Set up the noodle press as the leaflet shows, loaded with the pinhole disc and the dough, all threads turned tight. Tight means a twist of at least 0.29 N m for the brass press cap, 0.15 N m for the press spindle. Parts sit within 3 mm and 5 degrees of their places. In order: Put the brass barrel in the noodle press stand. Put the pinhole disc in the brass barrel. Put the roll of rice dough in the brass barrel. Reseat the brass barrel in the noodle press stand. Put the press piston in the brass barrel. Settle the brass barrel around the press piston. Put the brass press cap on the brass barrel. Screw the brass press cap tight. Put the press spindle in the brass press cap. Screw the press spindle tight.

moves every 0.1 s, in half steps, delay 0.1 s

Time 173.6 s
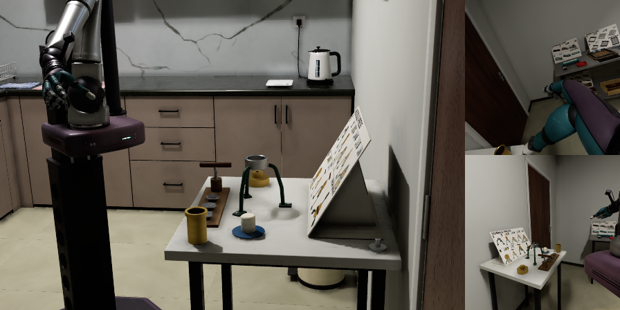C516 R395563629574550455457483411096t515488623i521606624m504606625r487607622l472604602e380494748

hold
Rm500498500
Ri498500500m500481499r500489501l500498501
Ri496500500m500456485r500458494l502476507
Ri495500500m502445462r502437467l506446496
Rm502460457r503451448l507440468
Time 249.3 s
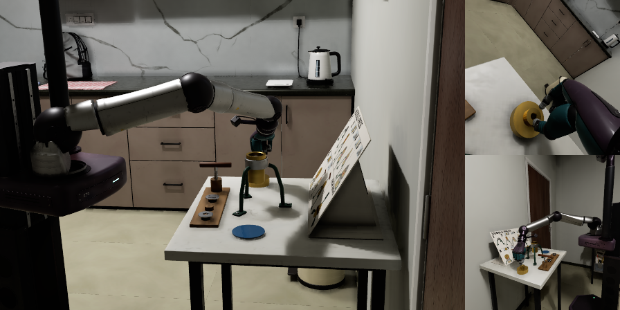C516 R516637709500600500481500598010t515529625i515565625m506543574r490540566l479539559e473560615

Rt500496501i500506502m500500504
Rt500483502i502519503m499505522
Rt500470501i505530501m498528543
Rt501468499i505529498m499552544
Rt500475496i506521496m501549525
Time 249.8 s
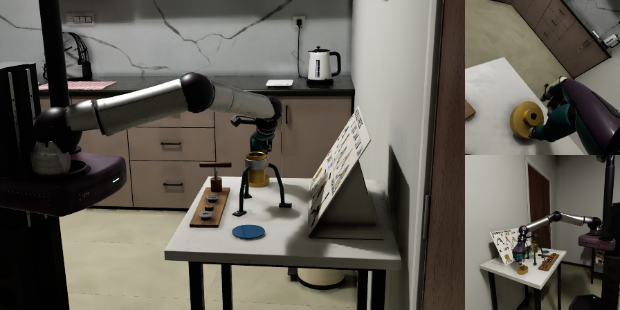C516 R516637709500600500481500598053t515506627i518590628m504558611r490540566l479539559e473560615

Ri505511497m502534507
Rm501517500
hold
Ri500503499
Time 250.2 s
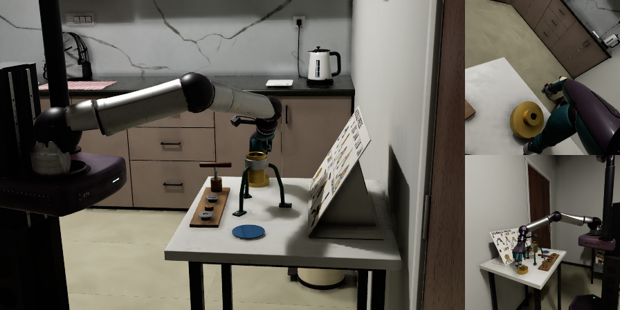C516 R516637709500600500481500598096t515488623i524603625m506604626r490540566l479539559e473560615

hold
hold
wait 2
R497516498t500505502i500495501m500495500
R497532498
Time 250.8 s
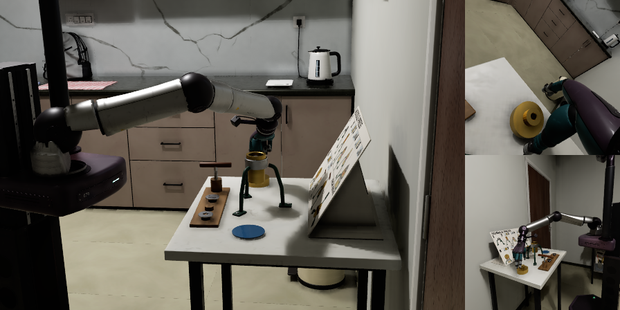C516 R516637709500600500481500598096t515488623i524606624m506606625r490540566l479539559e473560615

R497548498t500505501i500498500m501500500
R497550498t500507501i500502499m501500500r500500499
R497546498t501500500m500499500r500500501
R497538498t500502501i501504499m500497500r500500499
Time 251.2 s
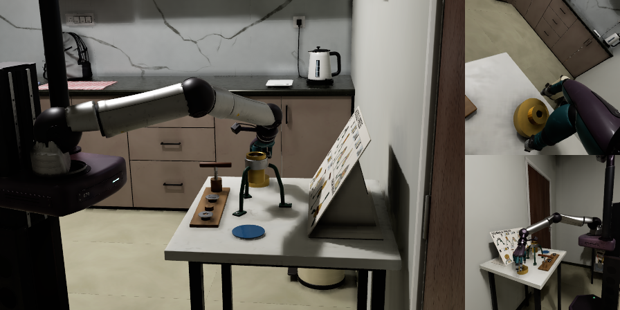C516 R516644709500600500481500598091t515495625i523597627m507603625r490540566l479539559e473564616

R497522498t500497500i501503499r500500501
R496510499i501503499
Ri500502499
hold
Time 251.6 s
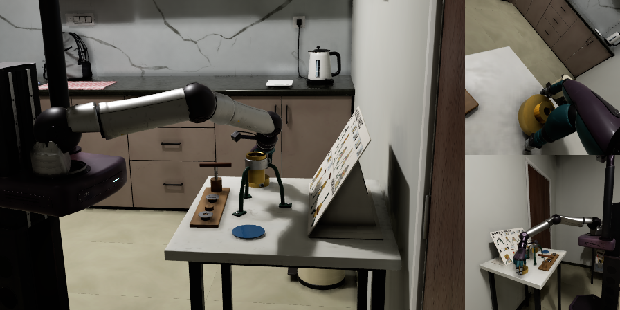C516 R516649709500600500481500598090t515493625i524597627m507601625r490540566l479539559e474567616

R498498499i500503499
hold
Rt500511500i500496498m500488500
hold
Rt500509499i500496498m500489500
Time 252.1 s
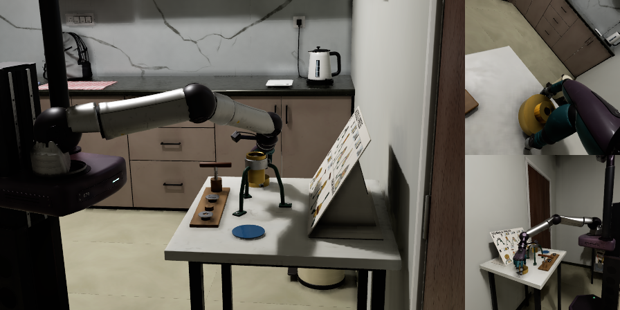C516 R516649709500600500481500598079t515499625i523593627m507594626r490540566l479539559e474567616

Rt500497499i500499499m500500499
Rt500496500i500495500m500501500
Rt500513501i500494501m500494500r500500498l500501499
Rt501527499i500489500m500488499r500500497l501501498
Rt502536497i499485500m499484498r500500497l501500497
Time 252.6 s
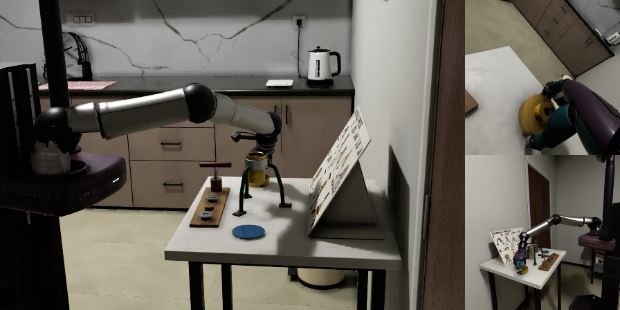C516 R516649709500600500481500598074t515501625i523589625m507590625r490540566l479539559e474567616

Ri499484499m499484497r500500497l501500497
Rt501532496r500500497
R497496500t501530497r500500497l500500498
R497492500t501529497i499486500m500486498r500500497l500500498
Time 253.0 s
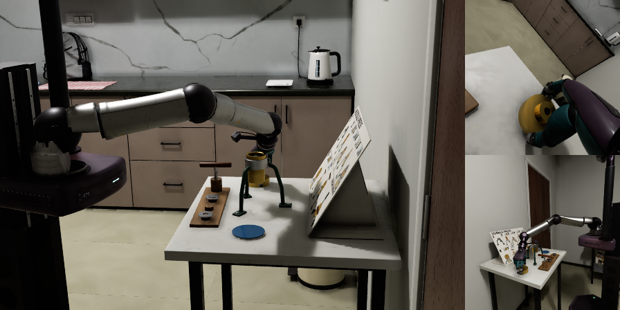C516 R516649709500600500481500598070t515504625i524589625m506589625r490540562l479539555e474567616

R498478499498498499500t501528498i499487500l500501498
R497454498498496499500t501527498i499488500m500487499r500501497l500501498
R496422492500490500500t500525498l500501498
R496390485500484500500m500487498
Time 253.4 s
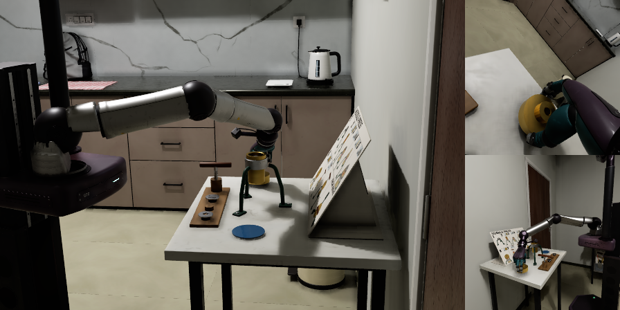C516 R516646709500600499480501598070t515504625i524589625m506589625r490541558l479540553e473566617

R497372470500480500500r500501498l500501499
R495368456500476500500
R493376437500472500500
R492386418500470500500t501524499i499488500m500488499r499502499
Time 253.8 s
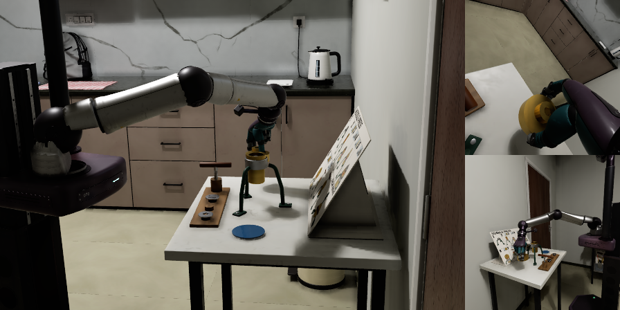C516 R516625704500600500468500595070t515503625i524589626m506589625r490542556l478541551e472556613

R492400401500470500500e496460439
R492414388500470500500i499489500
R493430377499470502500m500488498
R491442370499470502500i499488500
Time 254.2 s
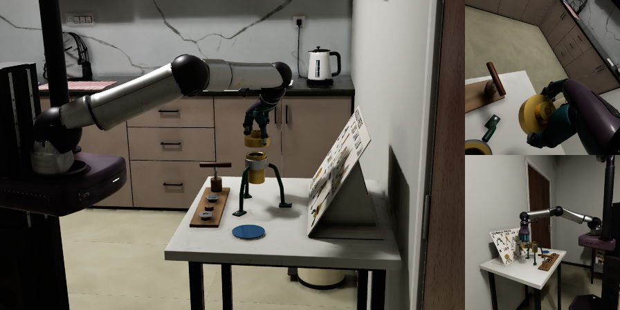C516 R515609687501600500452500588071t515503625i524589625m506589626r490543556l478541551e470548603

R491460370499472502500
R491478376499476502500
R493502397499480502500
R493526430499486502500
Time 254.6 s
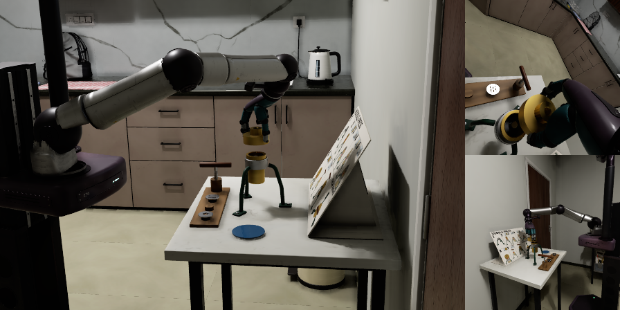C516 R514603666501600500439501579070t515503625i524589626m506589625r490543556l478541551e468543589

R495532464
R496522485
R496508495500498500500
hold
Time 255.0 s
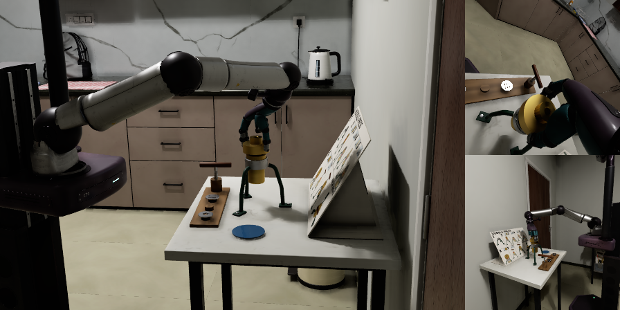C516 R513607659500600500435500576070t515503625i524589626m506589625r490543556l478541551e467544584

hold
hold
R498504499
R498510499502500501500
R498516499
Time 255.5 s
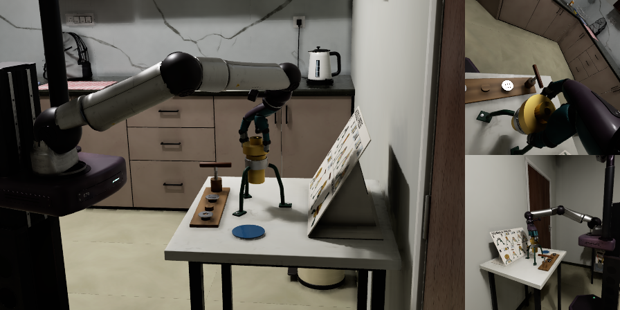C516 R513608659500600500434500575070t515503625i524589626m506589625r490543556l478541551e468544584

R497518498
R497520498
R497518498500506500500
R497510500500534500500
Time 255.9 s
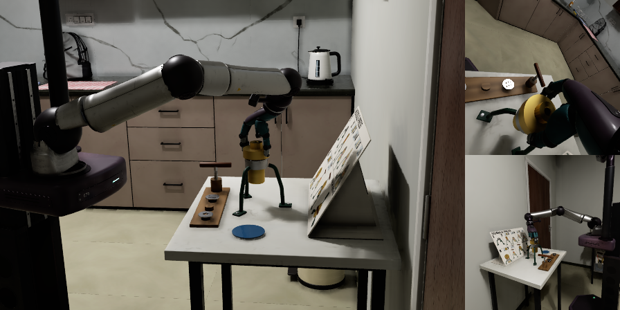C516 R513611659500600500434499575070t515503625i524589626m506589625r490543556l478541551e468546583

R496502499500564500500e474470448
R497498498500586500500
R497498498500596500500t502524499
R498498499501598498500
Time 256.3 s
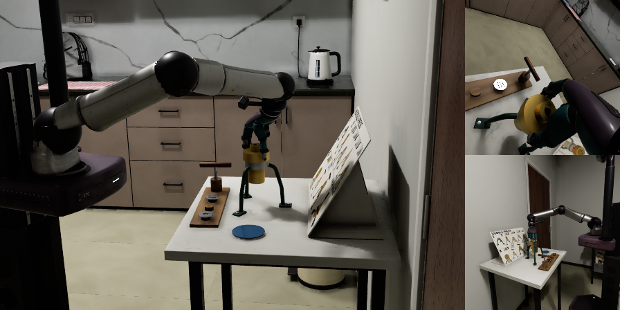C516 R513613659500600500459500591070t514503625i524589626m506589625r490543556l478541551e465542577

R497498498501594498500
R497498498501566498500
hold
hold
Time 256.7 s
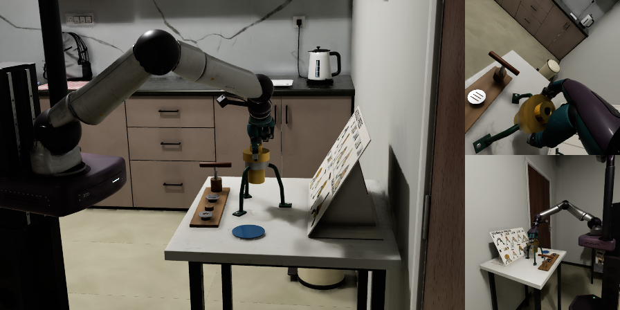C516 R513613659500600500511500599070t515504625i524589626m506589625r490543556l478541551e456529573

hold
R497498498500502500500
hold
hold
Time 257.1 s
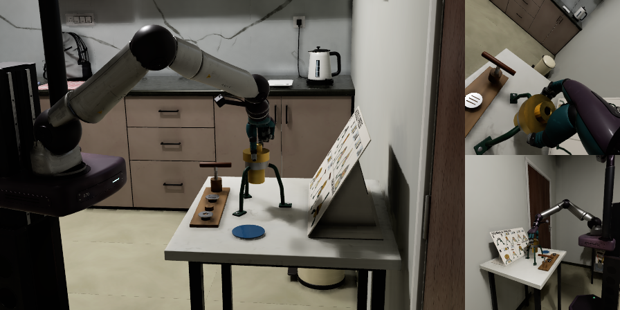C516 R513613659500600501516499599070t515504625i524589626m506589625r490543556l478541551e455528573

hold
R497500498t501512500i499494500m500494499
Rt500499500i500499500m500499500
Rt500498500i500502500m500502500
Rt500496500i500504500m500504500
Rt500492500i500509500m500509500r500499502l500499502
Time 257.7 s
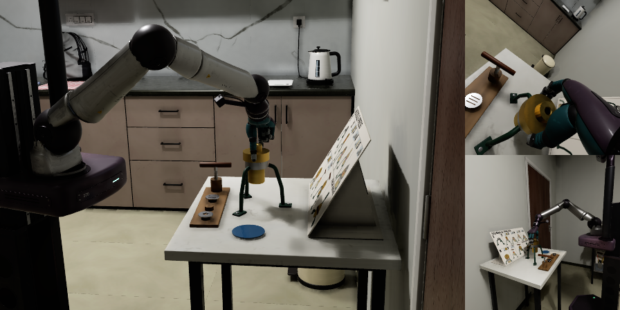C516 R513613659500600501516499599075t515501625i524591625m506592625r490543556l478541551e454527573

Rm500508500r501496503l500499504
Rt500496500i500504500m500505500r500499505l500499503
Rm500501500r500499503l501499505
Rr500501505
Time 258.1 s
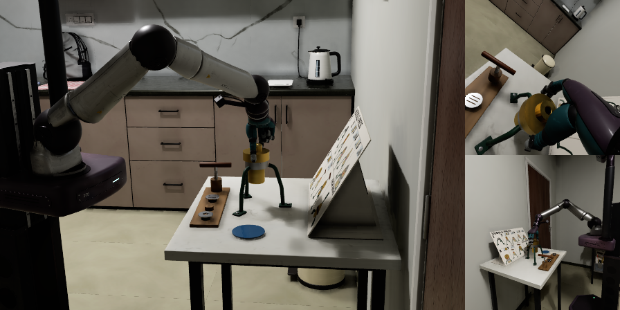C516 R513613659500600501516500599091t515494625i524600625m506600625r490541560l478540555e454528573

Rl501499504
R498498499r500501503l500500502
Rr500500502l500500501
hold
Rr500499501
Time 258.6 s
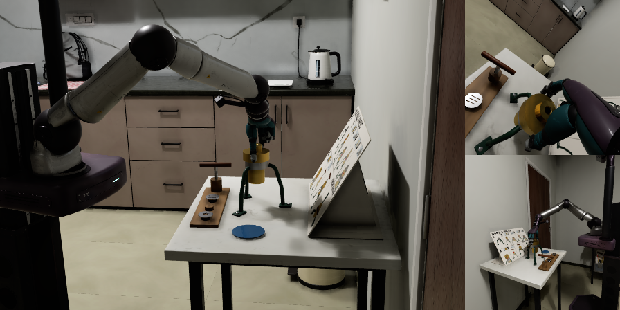C516 R513613659500600501516500599090t515494625i524599625m506600625r490541565l478539559e455528573

R496498502r500499501
R496496515500498500500
R493494530500496500500
R479496537
R463498535500496500500
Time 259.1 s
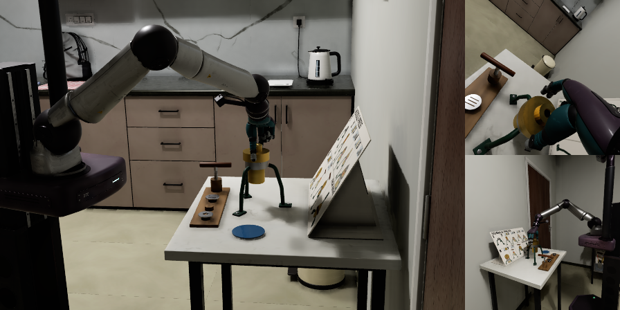C516 R513613661500600501515500599091t515493624i524599625m506600625r490540566l478539559e455528574

R454498541501496498500t501506501
R458496549501496498500t501510502
R472498557501496498500t500512503
R490498560500494500500t497513503
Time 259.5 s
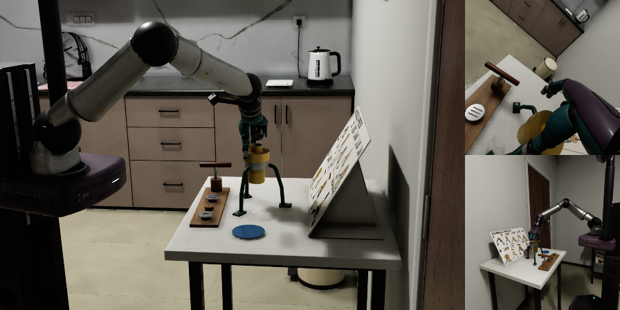C516 R507613667500600501513499599096t518487622i524599625m506600625r490540566l478539559e455526578

R507498558500494500500t494513502
R523498553500494500500t492510501
R535500539t491506501
R545500529501494498500t489502500
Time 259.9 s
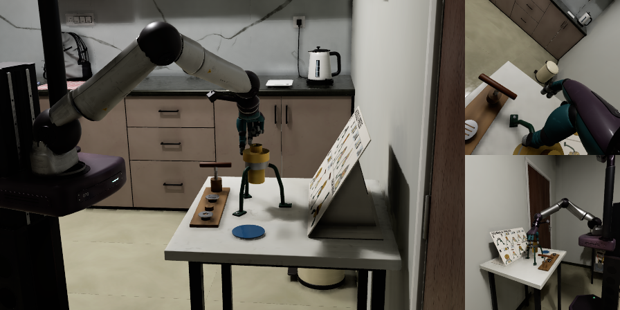C516 R507613678499600500511500599085t521500625i524599625m506600625r490540566l478539559e458527585

R552500511t490498499
R554500498501494498500t492494499
R552500481t495492499
R547498468500496500500t497490498
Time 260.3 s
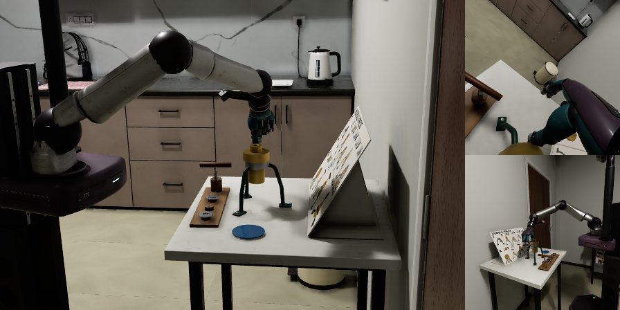C516 R515613682500600501508499600080t512504626i524599625m506600625r490540566l478539559e462533589

R535498454500496500500t499488497
R524498445500494500500t502487497
R508500440t505487498
R490500440500496500500t507490498
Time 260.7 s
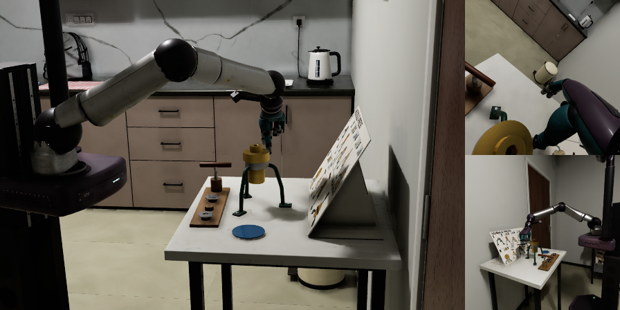C516 R523613676500600501506499600086t507498624i524599625m506600625r490540566l478539559e464537587

R472500444500496500500t509493499
R459498451t511496500
R448498463500496500500t510499501
R441500478t510503502
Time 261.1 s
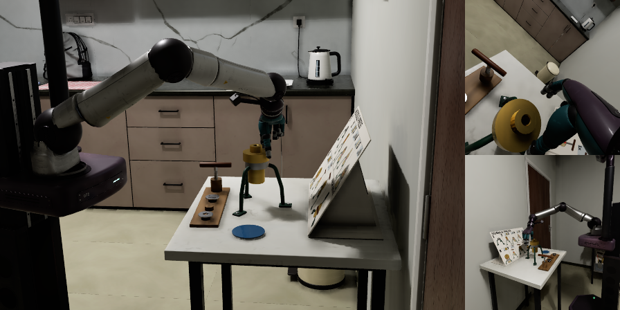C516 R520613666500600501503499600096t510487622i524599625m506600625r490540566l478539559e462535579

R436500494500496500500t508507502
R436500509499496502500t506509502
R442500524t504511503
R449500537500496500500t501511503
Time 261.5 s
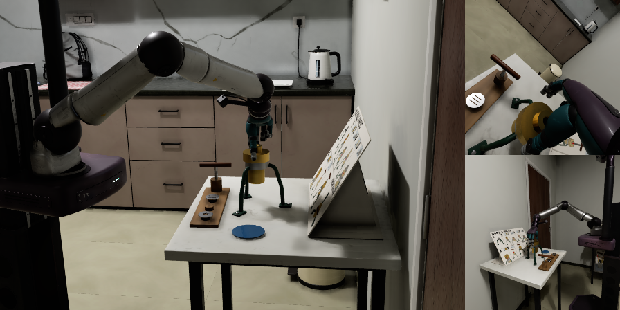C516 R511613664500600501500499600096t519486622i524599625m506600625r490540566l478539559e458531575

R463498549t499511502
R476498555500496500500t496511502
R495498556500496500500t494509502
R509498554500494500500t492506501
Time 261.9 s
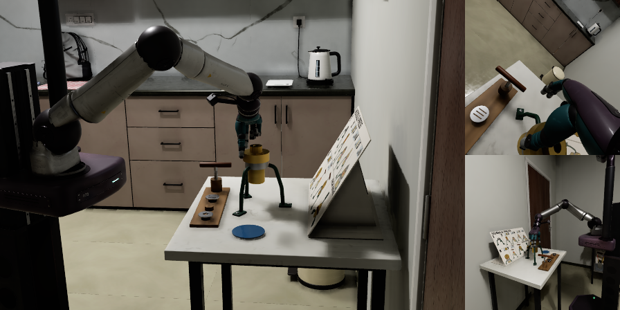C516 R504613671500600500499500600090t523495624i524599625m506600625r490540566l478539559e457529579

R524500548t490504501
R537500538501494498500t489501500
R547500523t489498499
R554500508501494498500t490495498
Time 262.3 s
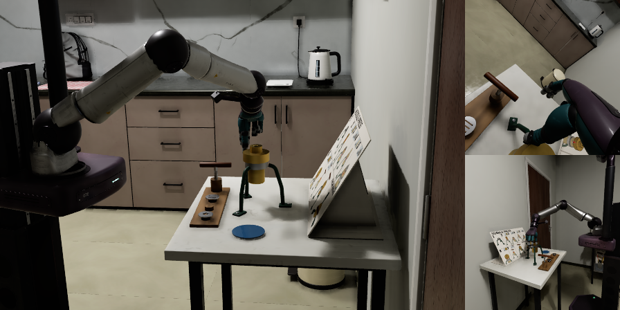C516 R507613680499600500496500600082t519503626i524599625m506600625r490540566l478539559e461532586

R553500493t493493498
R551500479500496500500t495490498
R543500463500496500500t498488498
R535498451500494500500t501487498
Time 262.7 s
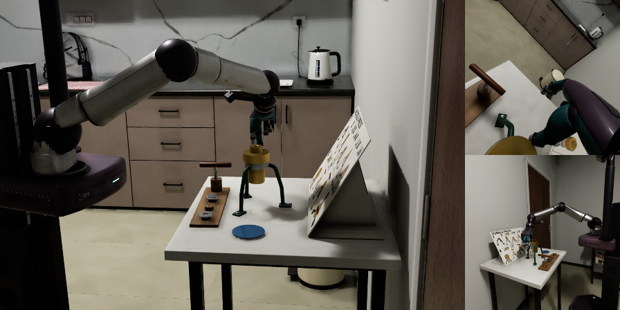C516 R516614681499600501494499600081t509503625i524599625m506600625r490540566l478539559e465537589

R516498442t504488498
R502498438500496500500t506490498
R485500441500496500500t508492498
R471498445500496500500t511495499
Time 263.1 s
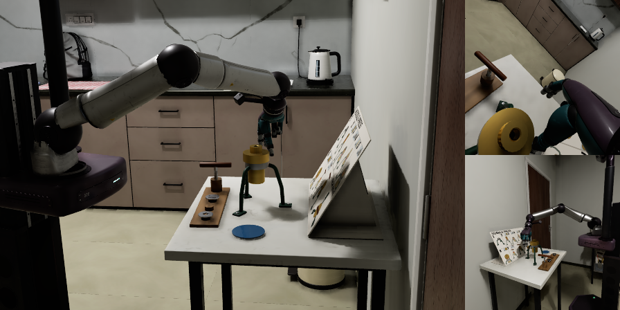C516 R521614672500600501491499600092t506492623i524599625m506600625r490540566l478539559e466539585

R455498456500496500500t511499500
R445498466t510502501
R438500483500496500500t509504502
R434500498t507506502e483480477
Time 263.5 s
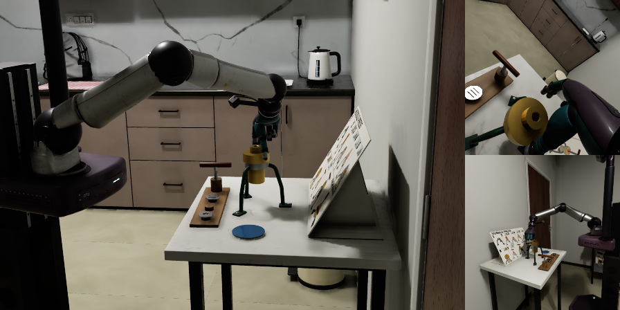C516 R516614664500600501488499599096t514487622i524599625m506600625r490540566l478539559e462536578

R436500514500496500500t504508503
R444498528500496500500t502510503
R455498539500496500500t499511503
R467498550500496500500t497511502
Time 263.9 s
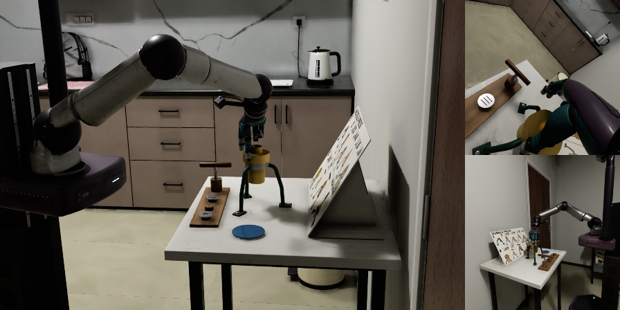C516 R506614665500600501486499599096t522488623i524599625m506600625r490540566l478539559e459533575

R483500555500496500500t494510502
R498500559500496500500t493508501
R516500552500494500500t491504501
R529498545t490502500
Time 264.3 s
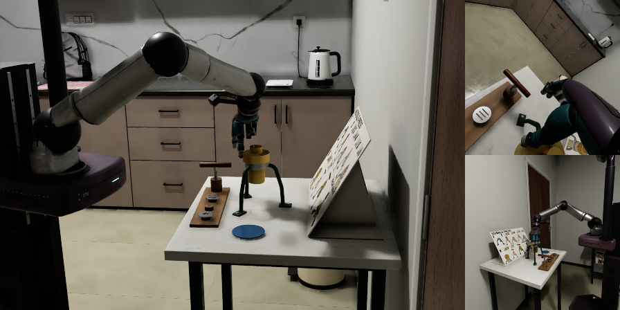C516 R502614674499600501484499599087t523498625i524599625m506600625r490540566l478539559e461532581

R541498531501494498500t489499499
R550500520t489496498
R554500505501494498500t492493498
R554500488t494490498
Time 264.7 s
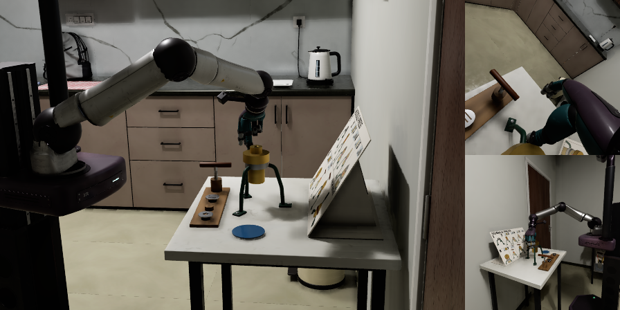C516 R508614681499600501481499598081t514504626i524599625m506600625r490540566l478539559e465537588

R549500472500496500500t497489498
R541500459500496500500t500488498
R527498448500496500500t503488498
R512498441500496500500t506489498
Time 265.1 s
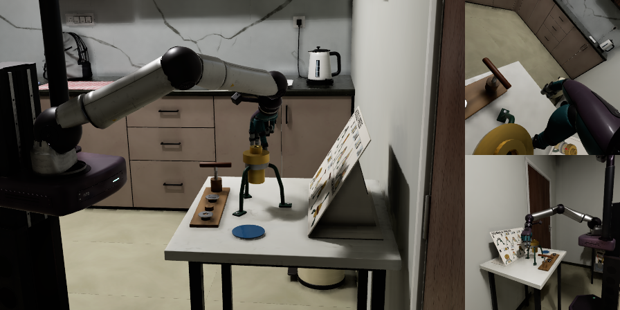C516 R517614678499600501478499598086t507499624i524599625m506600625r490540566l478539559e467542589

R496498439500496500500t508491498
R480500440500496500500t510494499
R464498448500496500500t511498500
R457498455t510501502
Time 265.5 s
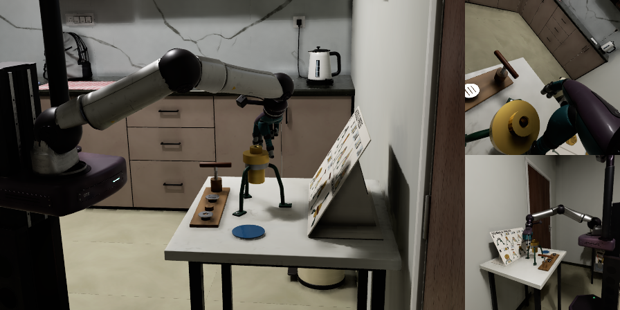C516 R519614669499600501476499597096t509488622i524599625m506600625r490540566l478539559e466542583

R466498459500496500500t509504502
R479500461t508506502
R493500470t504507502
Rt498505501
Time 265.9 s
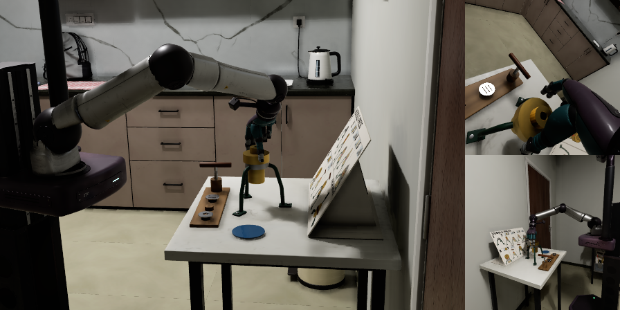C516 R513614661500600501473499596095t519490623i524599625m506600625r490540566l478539559e463539576

R498498493t495503501
hold
hold
Rt499500500
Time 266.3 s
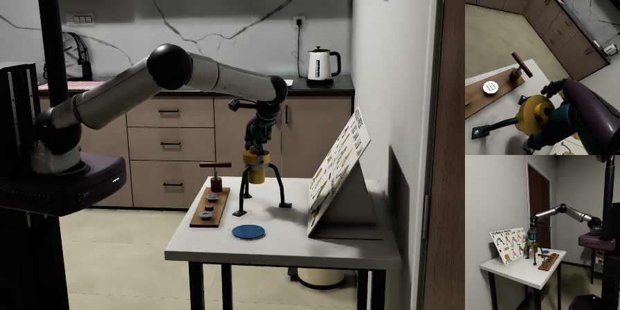C516 R513614659499600501473499596090t516494625i524599625m506600625r490540566l478539559e462538575

Rt499511500i500488500m500488500
hold
Rt500509499m500490500
Rt500497500i500501500m499500500
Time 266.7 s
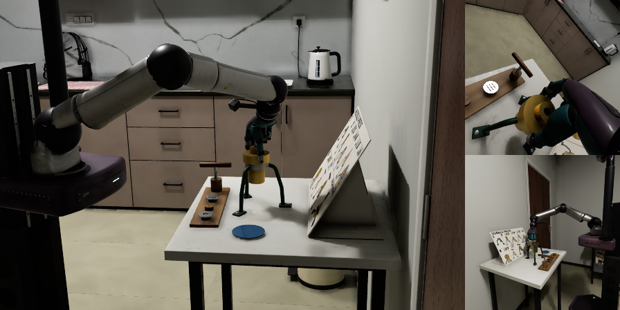C516 R513614659499600501473499596073t515502625i524590626m506590625r490540566l478539559e462538575

Rt500509501i499496500m500496500r500500499l501500499
Rt501521500i499490500m500491499r500500497l501500497
Rt501529499i499486500m500486498
Rm500486498r500500497l500500497
Rt501528498i499484500m500484498r500500497
